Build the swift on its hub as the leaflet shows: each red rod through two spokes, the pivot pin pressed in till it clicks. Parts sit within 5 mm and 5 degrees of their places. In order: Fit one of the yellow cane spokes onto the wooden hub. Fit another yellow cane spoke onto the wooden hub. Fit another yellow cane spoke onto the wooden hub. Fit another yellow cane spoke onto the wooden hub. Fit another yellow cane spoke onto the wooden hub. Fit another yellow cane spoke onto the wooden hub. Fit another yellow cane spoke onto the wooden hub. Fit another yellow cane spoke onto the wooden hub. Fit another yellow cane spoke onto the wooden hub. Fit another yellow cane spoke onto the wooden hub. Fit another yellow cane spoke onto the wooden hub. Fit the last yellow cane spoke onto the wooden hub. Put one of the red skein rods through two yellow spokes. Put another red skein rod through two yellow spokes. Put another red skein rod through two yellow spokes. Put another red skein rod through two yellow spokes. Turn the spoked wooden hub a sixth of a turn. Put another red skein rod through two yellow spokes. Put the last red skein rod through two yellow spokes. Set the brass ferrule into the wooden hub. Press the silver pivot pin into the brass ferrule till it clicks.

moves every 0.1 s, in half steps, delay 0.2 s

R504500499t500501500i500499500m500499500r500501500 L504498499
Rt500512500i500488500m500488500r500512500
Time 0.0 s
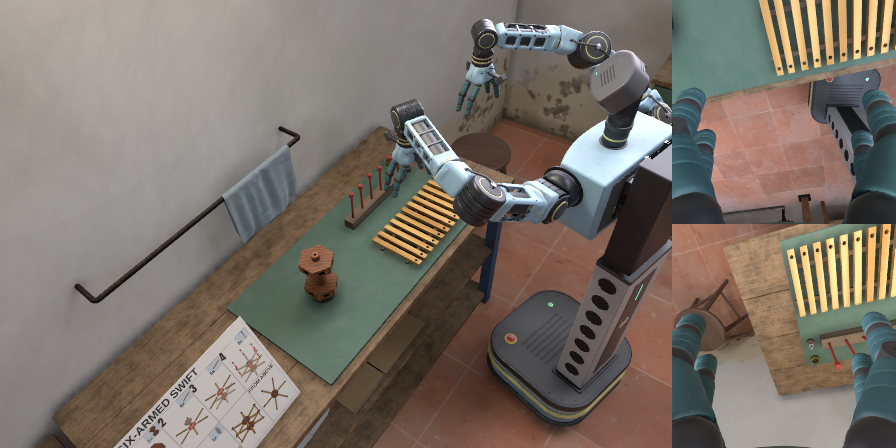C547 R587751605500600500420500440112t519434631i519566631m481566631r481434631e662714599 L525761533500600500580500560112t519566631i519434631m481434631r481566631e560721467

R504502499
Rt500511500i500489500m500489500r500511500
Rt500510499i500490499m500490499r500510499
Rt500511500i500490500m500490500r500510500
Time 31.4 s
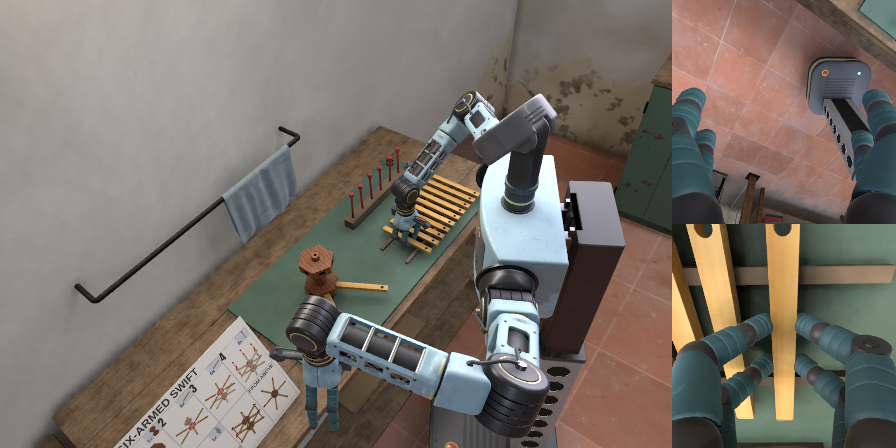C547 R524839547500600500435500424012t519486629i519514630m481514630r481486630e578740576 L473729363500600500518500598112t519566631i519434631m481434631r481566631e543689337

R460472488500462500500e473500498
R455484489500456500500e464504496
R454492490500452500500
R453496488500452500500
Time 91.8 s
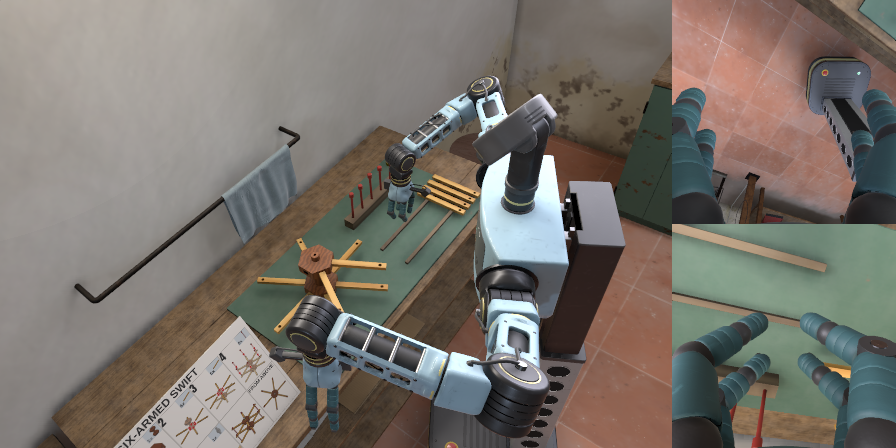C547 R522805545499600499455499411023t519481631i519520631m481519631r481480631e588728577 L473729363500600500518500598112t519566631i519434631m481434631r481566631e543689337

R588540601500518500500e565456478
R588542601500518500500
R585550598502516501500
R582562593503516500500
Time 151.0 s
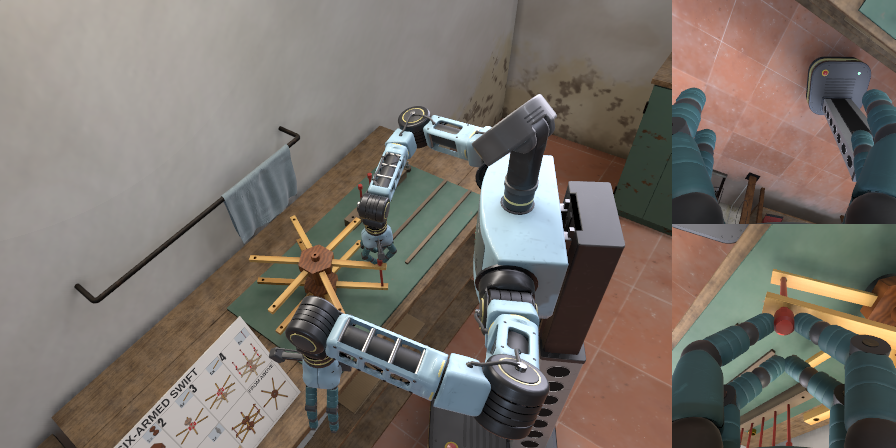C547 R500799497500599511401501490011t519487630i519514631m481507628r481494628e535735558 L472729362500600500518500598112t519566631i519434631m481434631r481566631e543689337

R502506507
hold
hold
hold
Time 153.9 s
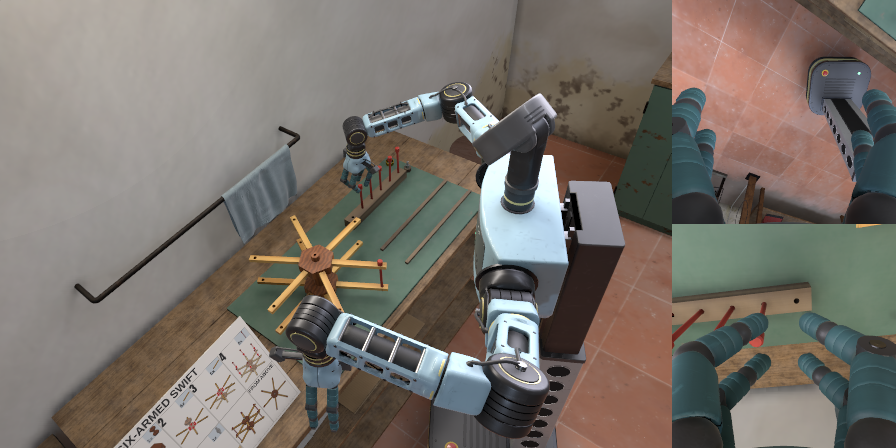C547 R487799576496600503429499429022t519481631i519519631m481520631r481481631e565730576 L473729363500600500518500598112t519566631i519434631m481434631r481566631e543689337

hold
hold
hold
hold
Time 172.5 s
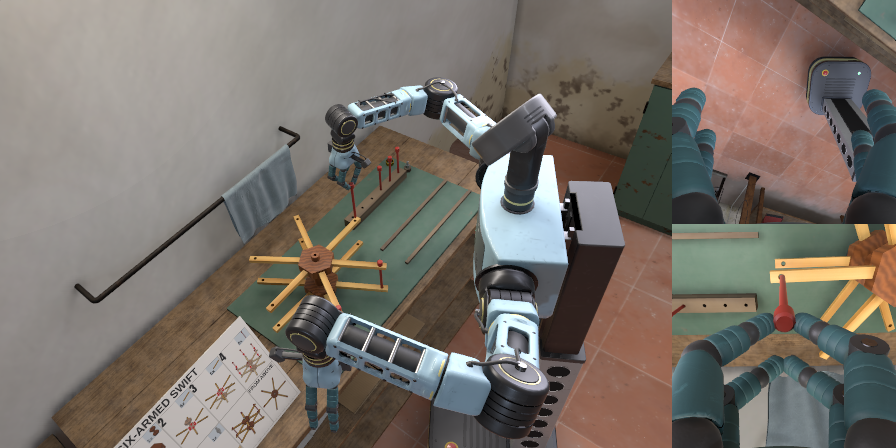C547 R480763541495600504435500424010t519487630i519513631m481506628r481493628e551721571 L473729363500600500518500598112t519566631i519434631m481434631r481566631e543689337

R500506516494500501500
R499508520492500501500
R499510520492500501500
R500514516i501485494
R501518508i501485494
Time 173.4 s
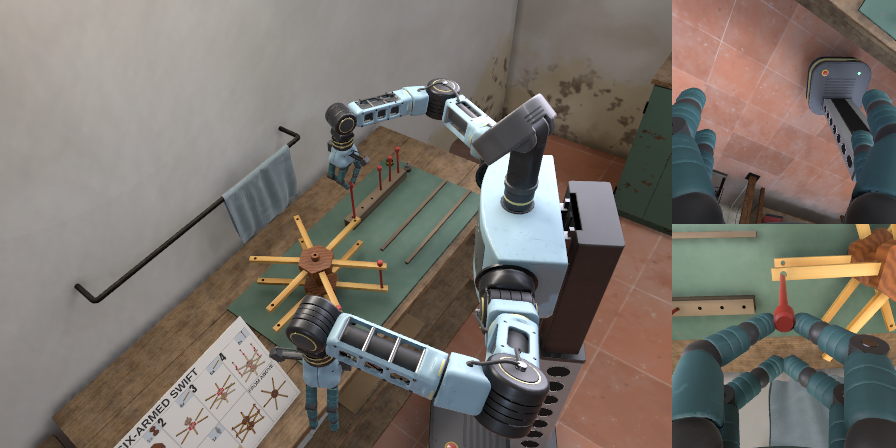C547 R480767544495600499435496424010t519487630i519513631m481506628r481493628e553723572 L473729363500600500518500598112t519566631i519434631m481434631r481566631e543689337

R501584498i501484493
R503606497i501485493
R503608497i501485494e498526499
R503594497i501485494
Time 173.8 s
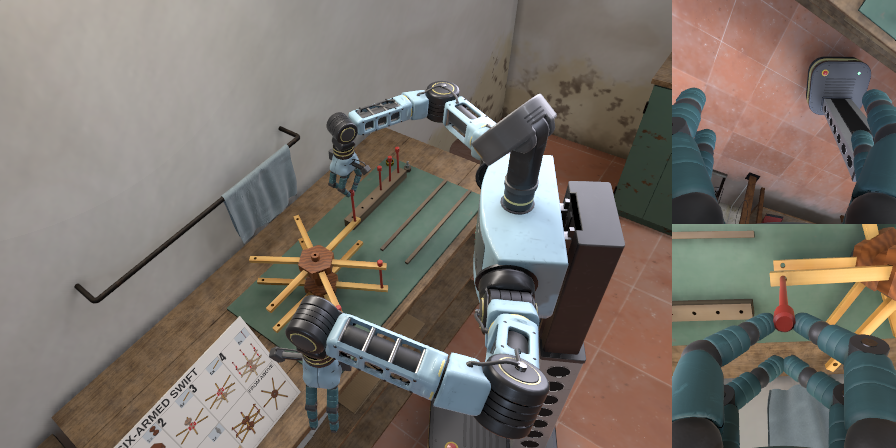C547 R479776544495600499435496424010t519487630i519513631m481506628r481493628e554726572 L473729363500600500518500598112t519566631i519434631m481434631r481566631e543689337

R504562498499500502500i501485494
Ri501485494
Ri501485493
Ri501485493
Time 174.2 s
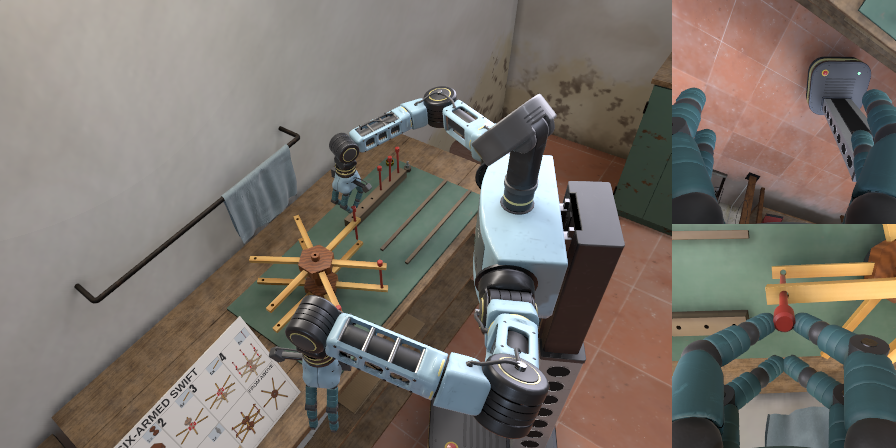C547 R479792543495600499435496424010t519487630i519513631m481506628r481493628e553730572 L472729363500600500518500598112t519566631i519434631m481434631r481566631e543689337

Ri502484493
Ri502485494
R500502500i502485494
R500510500501500498500i502485494
R500516500i502485494
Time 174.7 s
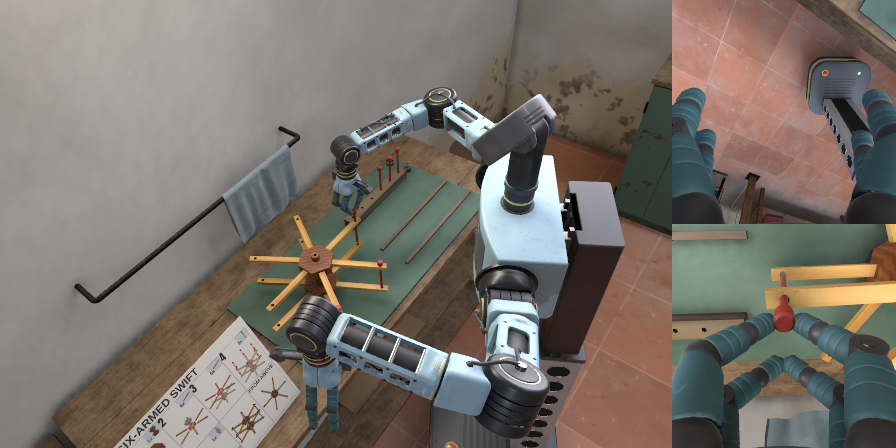C547 R480793543495600499435496424010t519487630i519513631m481506628r481493628e554730572 L473729363500600500518500598112t519566631i519434631m481434631r481566631e543689337

R501522498i502485493
R501526498i502485493
R501528498i502485493
R503526497i502485494
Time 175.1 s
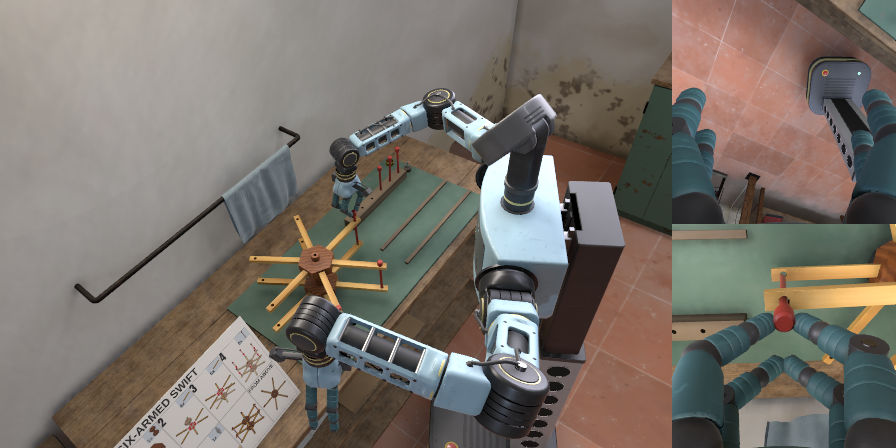C547 R479796543496600499435496424010t519487630i519513631m481506628r481493628e553731571 L473729363500600500518500598112t519566631i519434631m481434631r481566631e543689337

R505520494503500503500i502485494
R508512491507500504500i502485494
R509504489507500504500i502485494
R508500491507500504500i502485494
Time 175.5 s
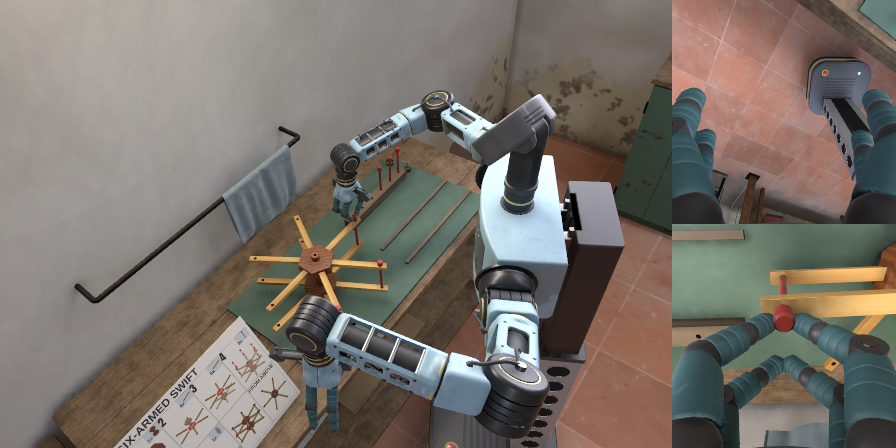C547 R479800543495600500435497424010t519487630i519513631m481506628r481493628e552732571 L473729363500600500518500598112t519566631i519434631m481434631r481566631e543689337

Ri502485494
Ri502485494
Ri502485494
R501500498i502485494
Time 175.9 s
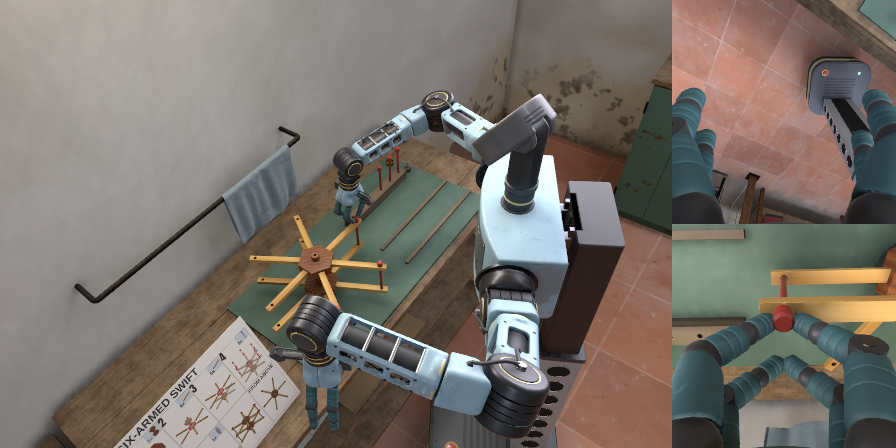C547 R480801542494600504435499424010t519487630i519513631m481506628r481493628e552732571 L473729363500600500518500598112t519566631i519434631m481434631r481566631e543689337

Ri502485494
Ri502485494
Ri502485494
Ri502485494
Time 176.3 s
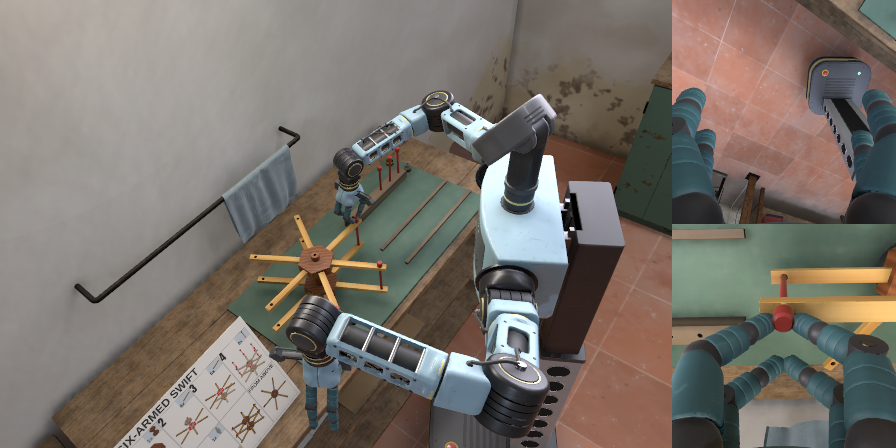C547 R480801542493600504435499424010t519487631i519513631m481506628r481493628e552732571 L473729363500600500518500598112t519566631i519434631m481434631r481566631e543689337

Ri502485494
Ri502485494
Ri502486494
Ri502486494
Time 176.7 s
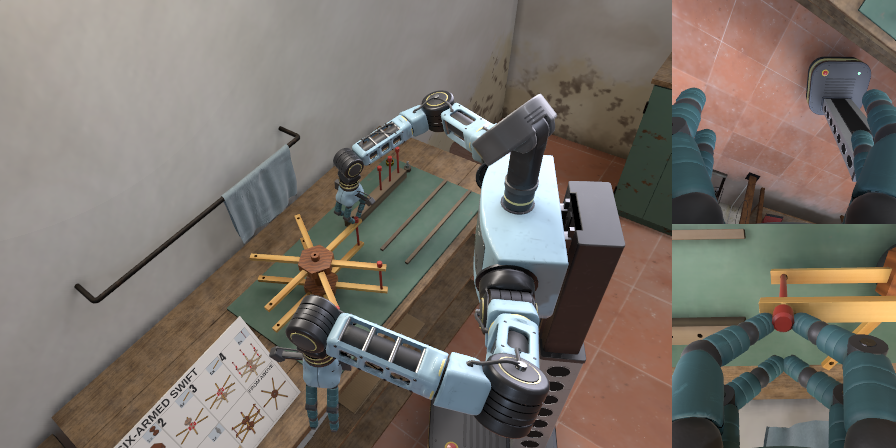C547 R480801541494600504435499424010t519487631i519513631m481506628r481493628e552732571 L473729363500600500518500598112t519566631i519434631m481434631r481566631e543689337

Ri502486494
Ri502485494
Ri502485494
Ri502486494
R503500497500496500500i502486494
R506500489502490501500i502486494
R512498482503482503500i502485494
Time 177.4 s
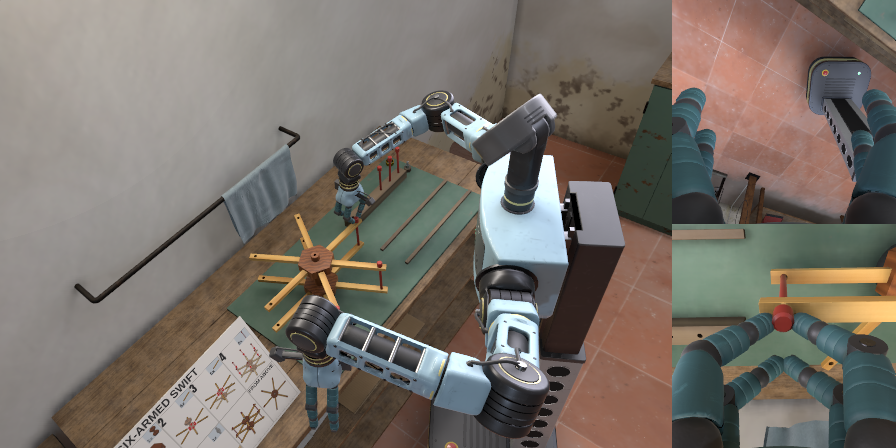C547 R480801541494600504435499424010t519487631i519513631m481506628r481493628e552732571 L473729363500600500518500598112t519566631i519434631m481434631r481566631e543689337

R521498471503476503500i502486494
R533498457504474501500i503486494
R548500438504474498500i503486494
R555500424504476498500i503486494
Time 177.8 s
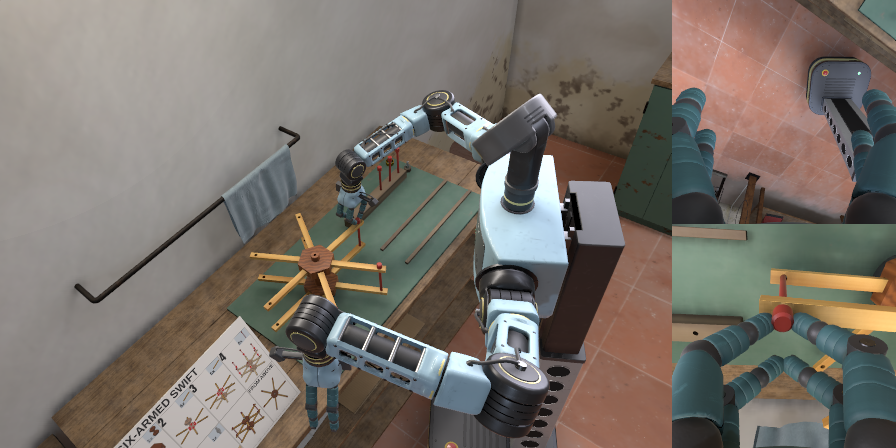C547 R482801539492600504442499419010t519487631i519513631m481506628r481493628e553732571 L473729363500600500518500598112t519566631i519434631m481434631r481566631e543689337

R549498421503480497500i503486494
R542498423500484497500i503486494e479496491
R534500427500486497500i503486494e475500487
R530500429500486497500i503486494e468504482
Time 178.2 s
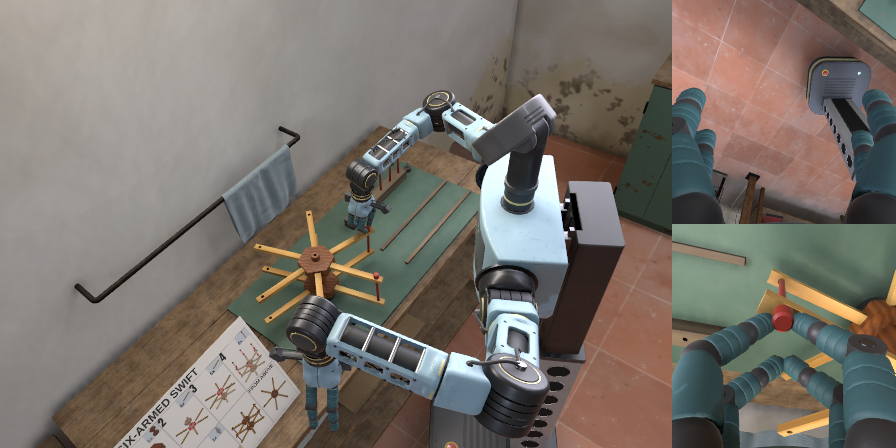C547 R489801528492600506454502411010t519487631i519513631m481506628r481493628e553733571 L473729363500600500518500598112t519566631i519434631m481434631r481566631e543689337

R523500428501486496500i503486494e461506478
R517500426501486496500i503486494
R513498425500488497500i503486494
R509500420500486497500t499509497i503486494
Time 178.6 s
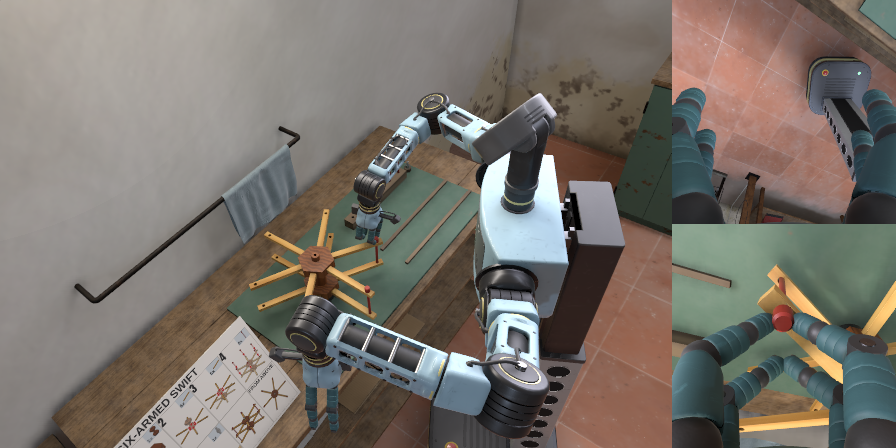C547 R494801516493600506461503408010t519487631i519513631m481506628r481493628e549733569 L473729363500600500518500598112t519566631i519434631m481434631r481566631e543689337

R503500412498482496500i503486494
R497500409498478496500i503486494
R494500425498476496500t500510497i503486494
R494498448498478499500i503486494
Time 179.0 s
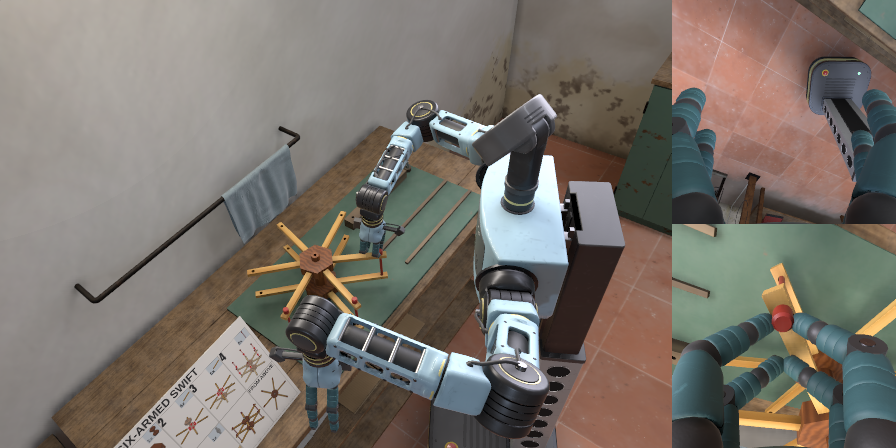C547 R496801503495600506469504405010t518486631i519512631m481506628r481493628e540735563 L473729363500600500518500598112t519566631i519434631m481434631r481566631e543689337

R496498473498484499500i503486494
R499498494497492500500i503486493
R504498508492498504500i503485493
R506500515489500504500i503485493
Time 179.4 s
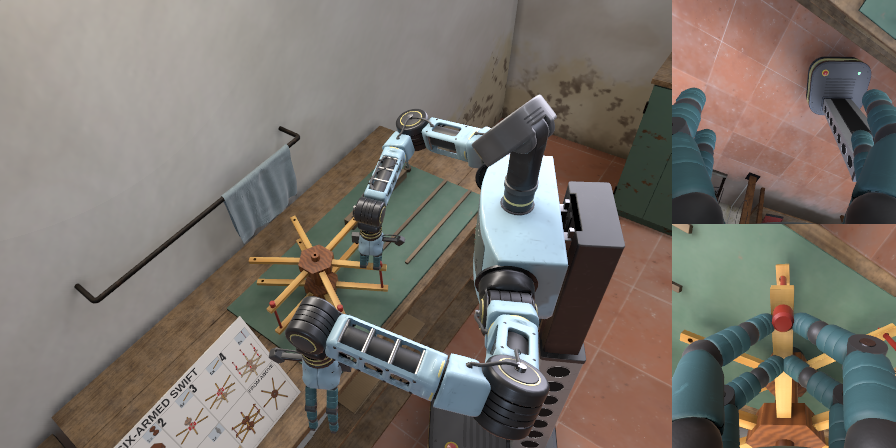C547 R494801493496600505481504402010t518487631i519513631m481506628r481493628e533736557 L472729362500600500518500598112t519566631i519434631m481434631r481566631e543689337

Rt500509496i503485493
R504500508i503485493
Ri502485493
Ri502485494
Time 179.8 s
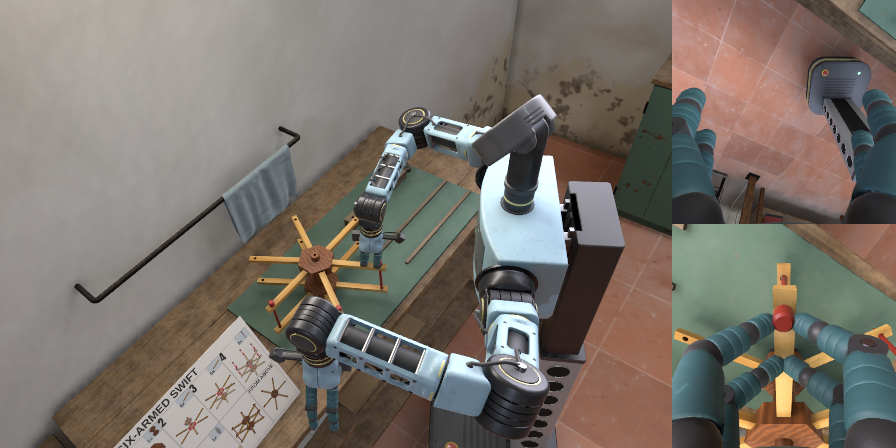C547 R495801494495600501482500402010t518487631i519513631m481506628r481493628e536736559 L473729363500600500518500598112t519566631i519434631m481434631r481566631e543689337

Ri502485494
Rt500508497i502487494m500495498r500505498
Rt500503499i501494498m500498499r500502499
R503502503t500499500i500501500m500501500r500499500
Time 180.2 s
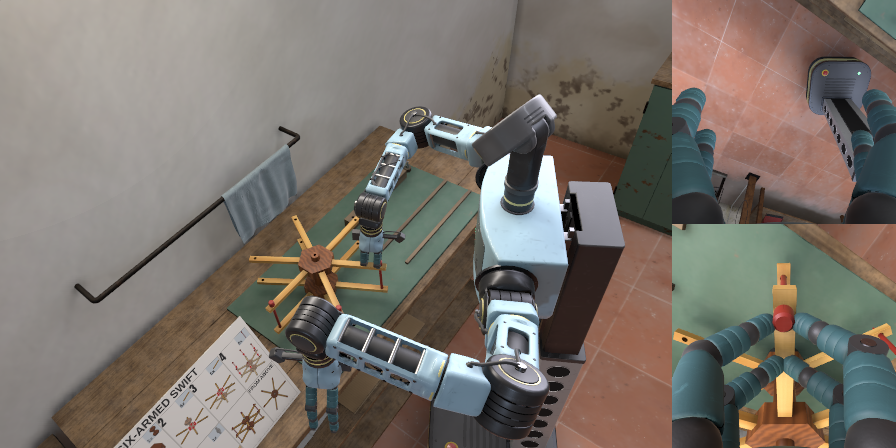C547 R495801494495600500482499402010t518487631i519513631m481506628r481493628e536736560 L472729362500600500518500598112t519566631i519434631m481434631r481566631e543689337

Rt500497500i500503500m500503500r500497500
R502500501t500495500i500504500m500505500r500495500
R502486501i500504500
R503468503m500504501r500496501
R505454522500502500500m500506502r500495502
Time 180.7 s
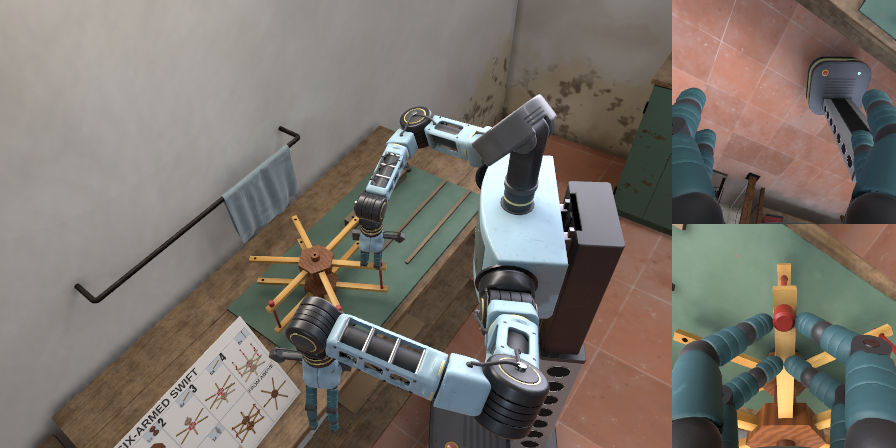C547 R495801494495600500482499402016t518484631i519516631m481509628r481491628e536736560 L472729362500600500518500598112t519566631i519434631m481434631r481566631e543689337

R506450549500506500500t500499500m500507502r500494502e533470532
R508462584500510500500m500506502r500494502e557472547
R509478611500514500500m500504502
R511492628500516500500m500503501r500497501
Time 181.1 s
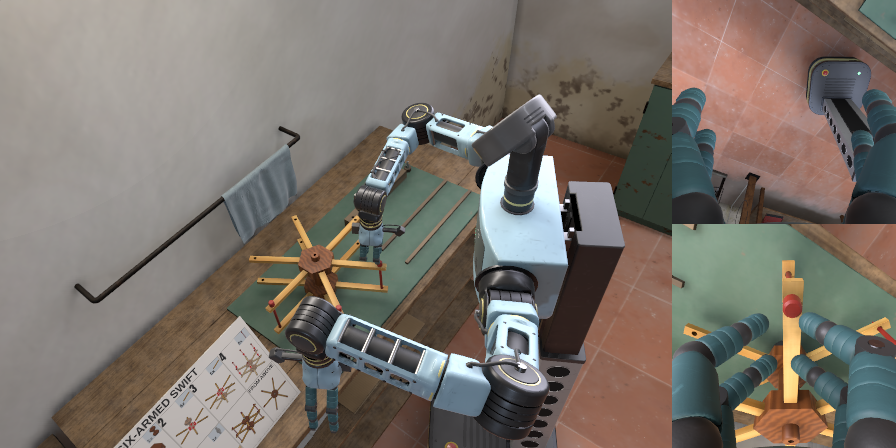C547 R495795497495600500481499402022t518481631i519519631m481515629r481486629e538733562 L472729362500600500518500598112t519566631i519434631m481434631r481566631e543689337

R512498637500518500500
R513502638503520500500
R513504638503520500500
R512506637503520500500
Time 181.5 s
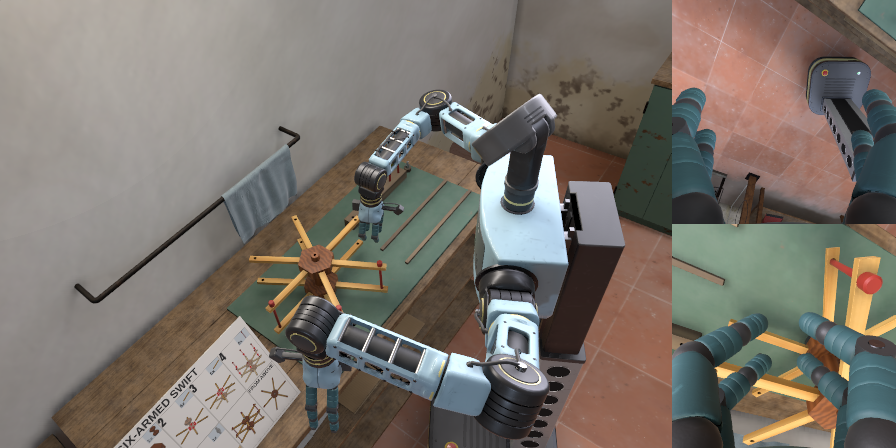C547 R496793517495600500473498404022t518481631i519519631m481519631r481481631e552731571 L473729363500600500518500598112t519566631i519434631m481434631r481566631e543689337

R512506637502518501500
R512508637502518501500
R513510638502518501500
R512510637503520500500
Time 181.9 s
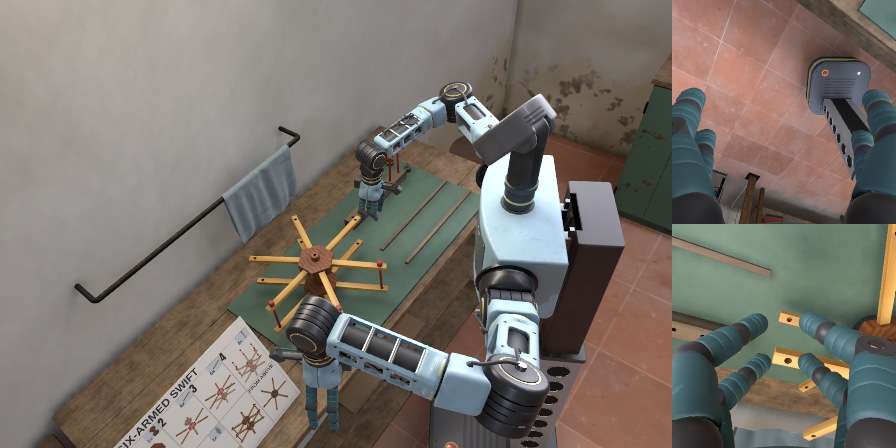C547 R498793539495600501462499407022t518481631i519519631m481519631r481481631e567730576 L473729363500600500518500598112t519566631i519434631m481434631r481566631e543689337

R512510637503520500500
R512510637503520500500
R512510637502520501500
R512510637502520501500
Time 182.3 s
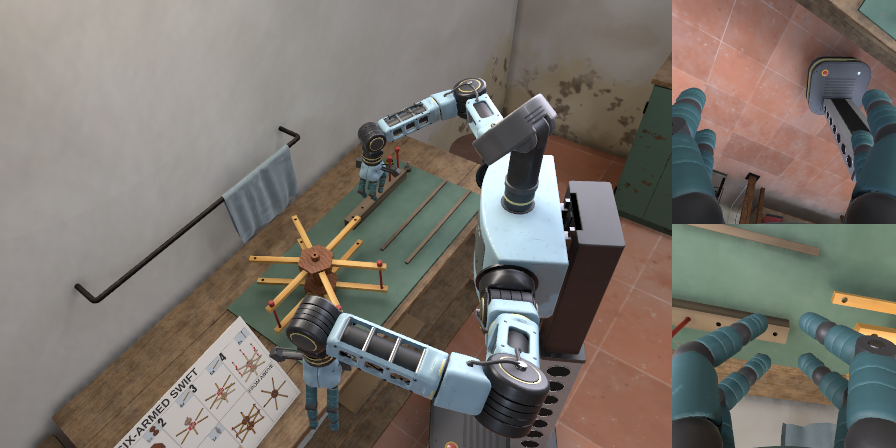C547 R499795562495600502452499412022t518481631i519519631m481519631r481481631e576729577 L473729363500600500518500598112t519566631i519434631m481434631r481566631e543689337

R513512635502518501500
R512516634504518501500
R511520631504516501500
R509520611503514500500e474502500
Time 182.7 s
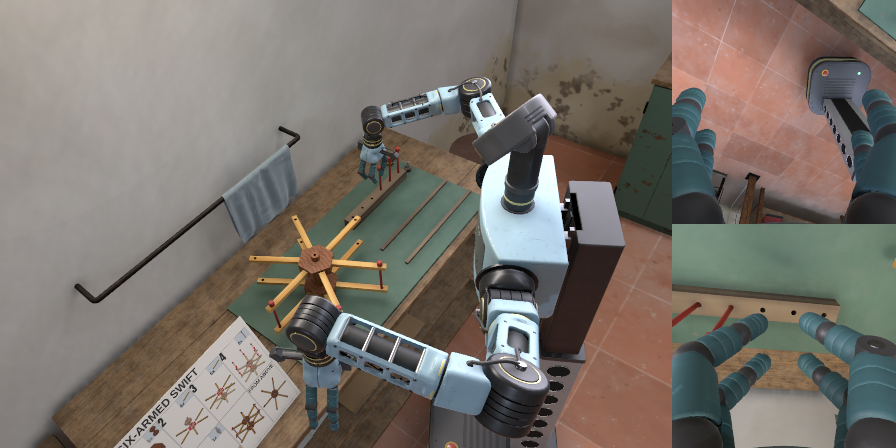C547 R501797585495600502443499418022t518481631i519519631m481519631r481481631e579729578 L473729363500600500518500598112t519566631i519434631m481434631r481566631e543689337

R507518586
R504512552502506501500
R502506525
hold
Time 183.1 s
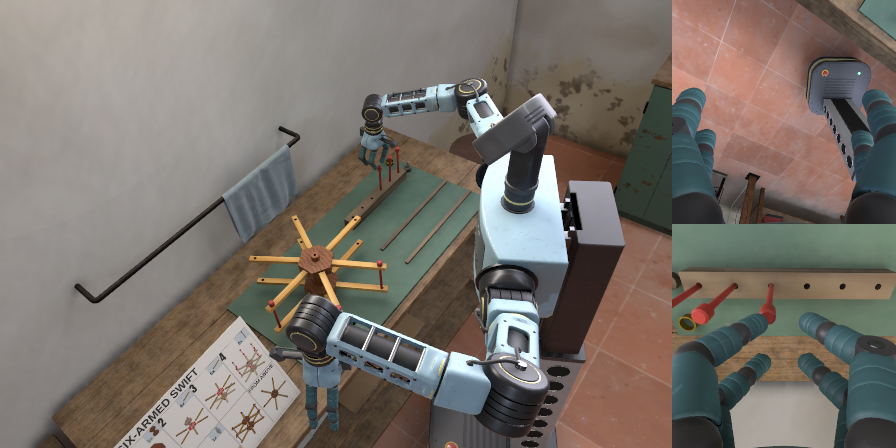C547 R503801604495600503436499423022t518481631i519519631m481519631r481481631e576729577 L473729363500600500518500598112t519566631i519434631m481434631r481566631e543689337

hold
hold
hold
hold
hold
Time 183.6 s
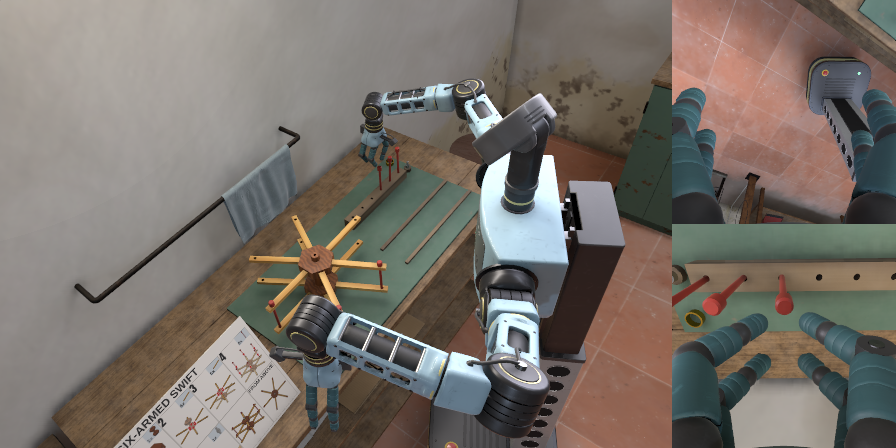C547 R503801608495600504435500424022t518481631i519519631m481519631r481481631e575729577 L473729363500600500518500598112t519566631i519434631m481434631r481566631e543689337

R501498496
hold
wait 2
R503516497504500498500
R504532495507500498500
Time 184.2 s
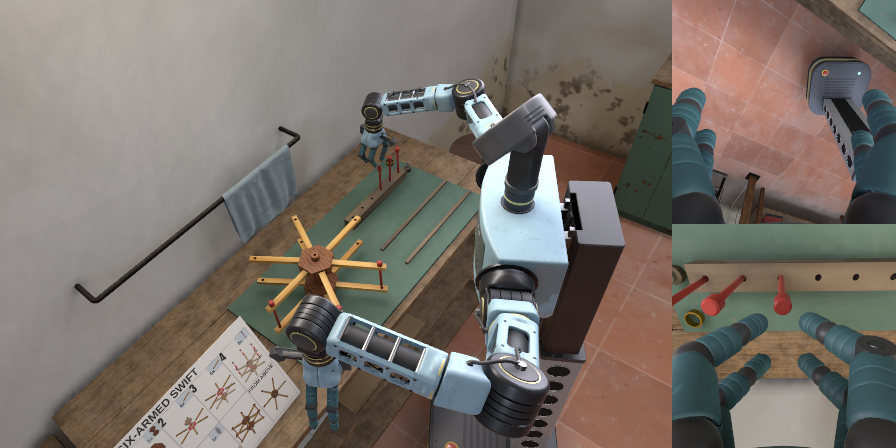C547 R503801607495600504435500424022t518481631i519519631m481519631r481481631e575729577 L473729363500600500518500598112t519566631i519434631m481434631r481566631e543689337

R504540495
R504534498t500505500i500494500m500496500r500504500
R504522498
R503512500m500496500
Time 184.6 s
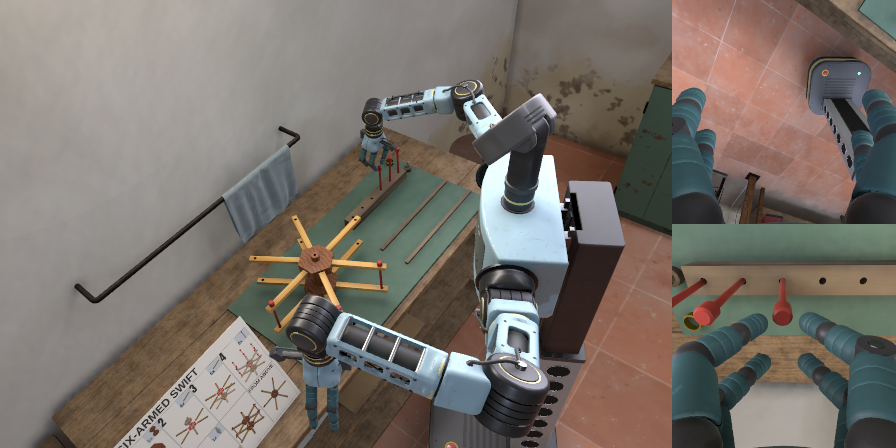C547 R503806607496600507435502424022t518481631i519519631m481519631r481481631e574730577 L473729363500600500518500598112t519566631i519434631m481434631r481566631e543689337

Rt500505500i500496499m500496500r500504500
Rt501500500i500499499m500496500r500504500
Rt500502499i500495498m500498499r500502499
R501496498t500505497i500489496m500493497r500506497
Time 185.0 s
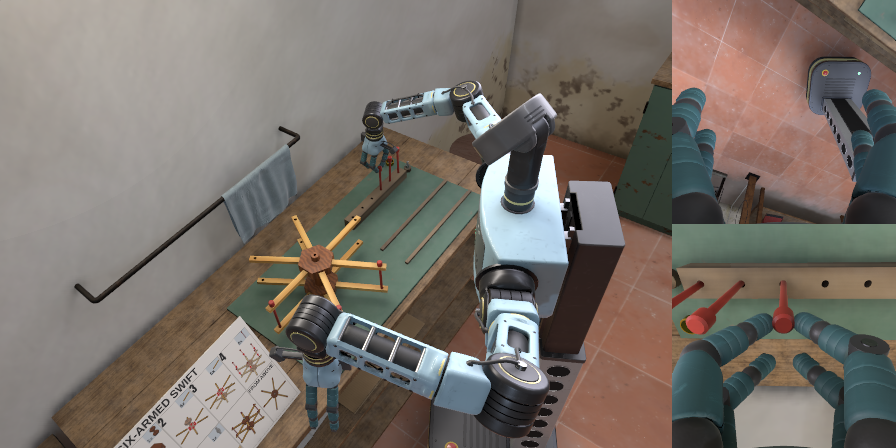C547 R503809607496600507435503424013t518486631i519515631m481515631r481486631e574731577 L473729363500600500518500598112t519566631i519434631m481434631r481566631e543689337

R501478498t500509496i500485494m500489495r500511495
R501452498t500509496i500485494m500489495
R501418496t500509497
R499392489m500495498
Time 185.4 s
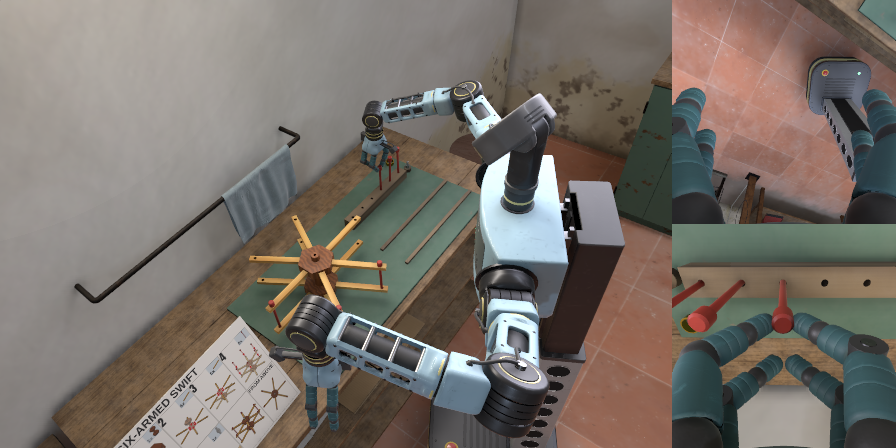C547 R503807607496600507435503424011t518486630i519513631m481507628r481493628e574731577 L472729363500600500518500598112t519566631i519434631m481434631r481566631e543689337

R491384467
R483388442
R473404413
R465416391
